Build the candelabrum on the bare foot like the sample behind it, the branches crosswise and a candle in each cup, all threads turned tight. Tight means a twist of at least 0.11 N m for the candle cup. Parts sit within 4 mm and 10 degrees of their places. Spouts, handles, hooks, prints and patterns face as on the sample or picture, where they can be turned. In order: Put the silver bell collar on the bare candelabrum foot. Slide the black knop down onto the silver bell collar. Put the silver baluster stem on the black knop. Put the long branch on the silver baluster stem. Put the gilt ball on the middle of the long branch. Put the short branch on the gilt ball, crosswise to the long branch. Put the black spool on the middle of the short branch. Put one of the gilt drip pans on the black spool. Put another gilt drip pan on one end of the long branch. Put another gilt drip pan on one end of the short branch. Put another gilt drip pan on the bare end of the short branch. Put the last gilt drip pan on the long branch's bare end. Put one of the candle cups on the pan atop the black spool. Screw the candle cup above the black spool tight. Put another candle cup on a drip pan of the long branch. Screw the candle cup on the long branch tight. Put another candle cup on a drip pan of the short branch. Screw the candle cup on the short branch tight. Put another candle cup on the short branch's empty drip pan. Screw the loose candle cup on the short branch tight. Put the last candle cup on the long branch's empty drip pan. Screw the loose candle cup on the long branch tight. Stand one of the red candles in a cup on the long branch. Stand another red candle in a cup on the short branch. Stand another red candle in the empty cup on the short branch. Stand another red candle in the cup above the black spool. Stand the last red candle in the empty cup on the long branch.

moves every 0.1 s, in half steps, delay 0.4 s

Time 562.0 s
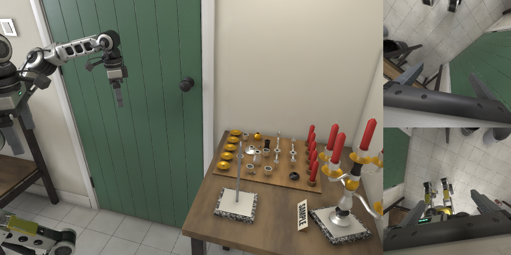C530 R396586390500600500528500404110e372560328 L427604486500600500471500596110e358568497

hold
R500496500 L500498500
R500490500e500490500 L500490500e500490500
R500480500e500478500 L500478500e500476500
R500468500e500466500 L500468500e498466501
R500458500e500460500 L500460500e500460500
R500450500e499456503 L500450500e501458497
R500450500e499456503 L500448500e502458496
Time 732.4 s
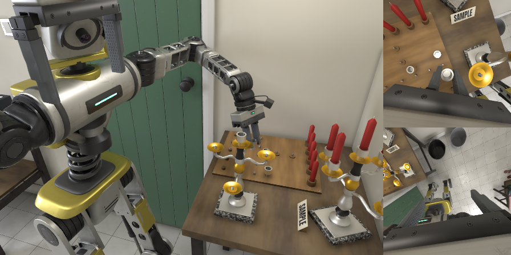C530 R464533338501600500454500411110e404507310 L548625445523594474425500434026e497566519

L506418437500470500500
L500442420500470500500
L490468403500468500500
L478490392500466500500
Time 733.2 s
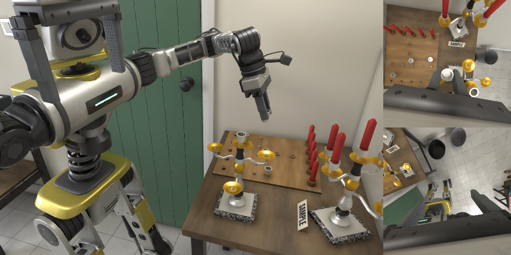C530 R464533338501600500455500411110e404507310 L549593421531594486460500408026e516558501

L430552421498468501500e521506389
L427558439498472501500
L433560459498476501500
L448550480498482501500
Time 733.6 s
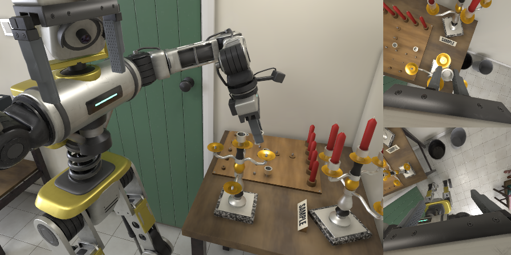C530 R464533338501600500454500411110e404507310 L539598399534594495484501401026e528554476

L464538494500488500500
L477526500500494500500
L486518499
L493508500
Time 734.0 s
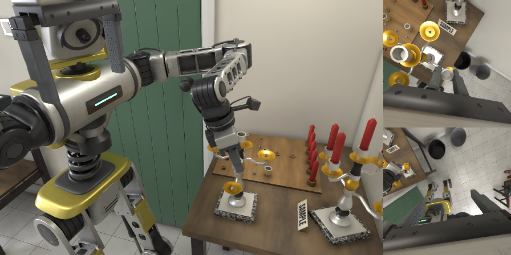C530 R464533338501600500454500411110e404507310 L524610387534594501503500400026e531557455

hold
hold
hold
hold
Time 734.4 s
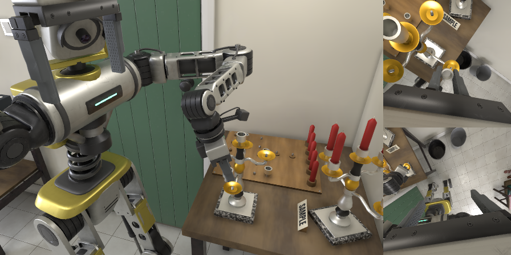C530 R464533338501600500455500411110e404507310 L519616387534594503507500400026e531561451

L507502493
L516504488
L518506487
L514508489
L507514493
L501520497
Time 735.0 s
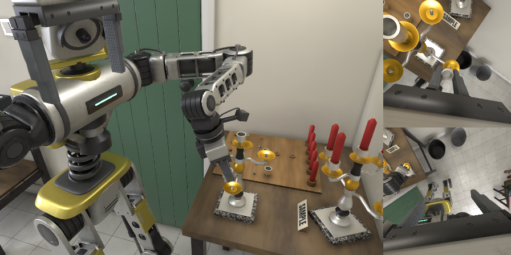C530 R464533338501600500455500411110e404507310 L520616387534594502507500400026e531561451

hold
L500506500
hold
hold
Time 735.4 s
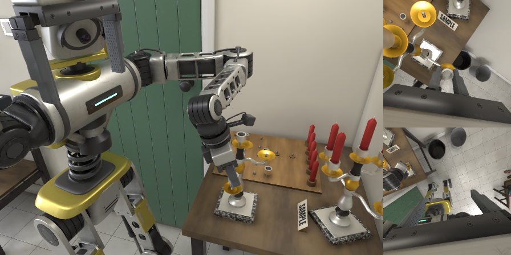C530 R464533338501600500454500411110e404507310 L523618384534594503507500400026e531562450

L500500500
hold
hold
hold
L500500500500500500514
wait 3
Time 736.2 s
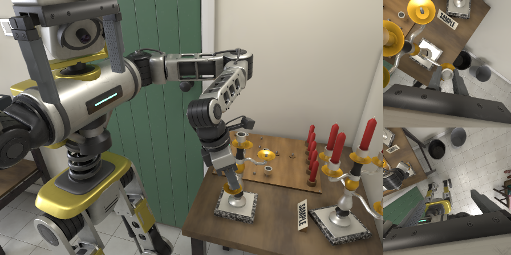C530 R464533338501600500455500411110e404507310 L523619384534594502507500400026e531563449

L500500500500500504500
L500502500499498514500
L498504501497498525500
L496504500497500537500
L494502499496500540500
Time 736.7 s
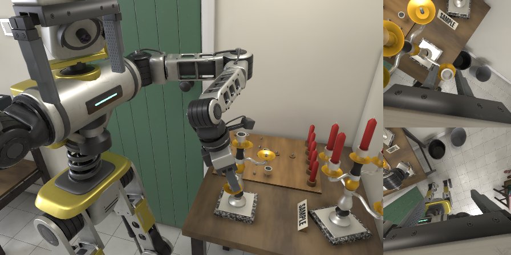C530 R464533338501600500454500411110e404507310 L523619384534594503507500400040e531563450

L494502499497500533500
L497500499498500520500
L498500501499500510500
hold
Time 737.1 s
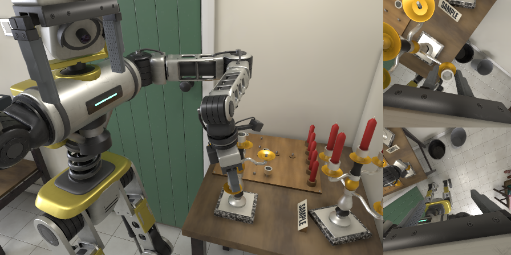C530 R464533338501600500455500411110e404507310 L522620384517599501508500400040e532565453

hold
L500502500500548500481
L500504500500596500500
L500504500500614500500
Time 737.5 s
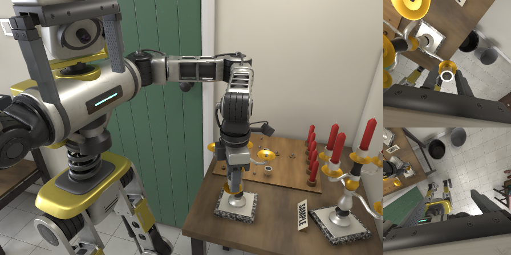C530 R464533338501600500455500411110e404507310 L521620384500600500508500400040e532567456

L500504500500616500500
L500504500500616500494
L500504500500616500500
L500504500500616500500
